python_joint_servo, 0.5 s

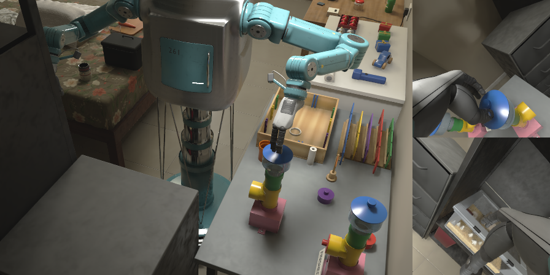R joints -21 53 31 130 54 -75 16, 360 -423 272, 0 0 -100, 100 0 0, 96, tips 15 -12 123, 21 106 124, 4 106 125. L joints -14 79 24 128 65 -68 31, 405 389 344, 1 2 -100, -100 8 -1, 38, tips 15 -20 124, 21 -73 125, 4 -73 126. Torso joints 392. Base. Camera 1320 453 1112, -73 -23 -64, -31 95 2
right.servo_j([-0.370, 0.931, 0.547, 2.264, 0.937, -1.315, 0.286])
right.gripper.move(0.096)
right.move_thumb(0.015, -0.012, 0.123)
right.move_index(0.021, 0.106, 0.124)
right.move_middle(0.004, 0.106, 0.125)
left.servo_j([-0.253, 1.384, 0.412, 2.238, 1.138, -1.181, 0.546])
left.gripper.move(0.038)
left.move_thumb(0.015, -0.020, 0.124)
left.move_index(0.021, -0.073, 0.125)
left.move_middle(0.004, -0.073, 0.126)
torso.move(0.392)
base.move(0.000, 0.000, 0.000)

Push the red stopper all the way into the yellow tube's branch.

left.servo_j([-0.221, 1.296, 0.581, 2.123, 1.175, -1.361, 0.466])
left.gripper.move(0.039)
left.move_index(0.021, -0.074, 0.125)
left.move_middle(0.004, -0.074, 0.126)
